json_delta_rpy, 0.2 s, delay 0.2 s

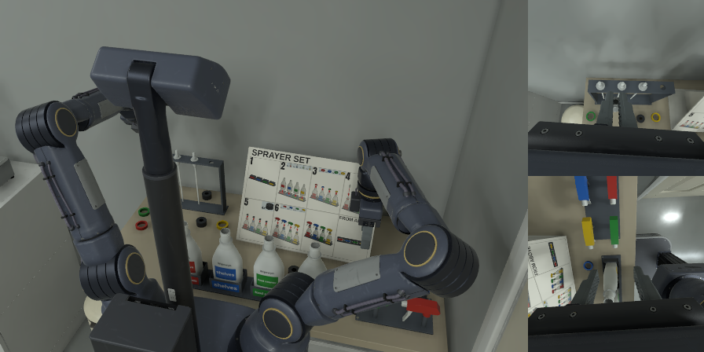R 299 -329 1137, 0 0 -100, -100 -4 0, 52. L 577 324 1185, 64 -4 -77, -7 -100 0, 8. Base. Camera -577 -304 1891, 80 20 -57, 24 -97 -1

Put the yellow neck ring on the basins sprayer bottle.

{"left": {"position": {"x": 11.4, "y": -37.4, "z": 31.6}, "rotation": {"roll": 0.0, "pitch": 0.2, "yaw": -1.7}, "grip": 0.00}}
